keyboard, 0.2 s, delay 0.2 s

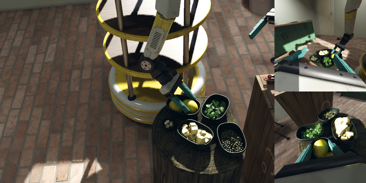R 131 1102 975, 62 71 -33, -47 0 -88, 66. L 429 840 1068, -70 28 -66, -56 36 75, 110. Camera 1166, -6 72 69, 100 9 0

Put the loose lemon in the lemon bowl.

R> a10 r34 w6 z40
